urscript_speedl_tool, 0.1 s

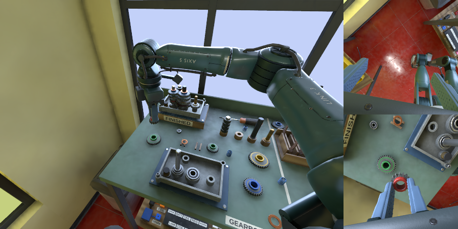R -64 315 401, 0 100 1, 37 1 -93, 23. L -445 222 60, 0 100 -1, 94 0 34, 110. Base. Head -20 38. Camera 492, 0 61 79, 100 0 0

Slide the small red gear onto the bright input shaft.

speedl(in_tool([0.000, 0.000, 0.000, 0.00, 0.00, 0.00]), a=5) # right
rq_move(255) # right
speedl(in_tool([0.000, 0.000, 0.000, 0.00, 0.00, 0.00]), a=5) # left
rq_move(0) # left
set_base([-0.145, -0.158, 0.23])
set_head([0.00, 0.00])
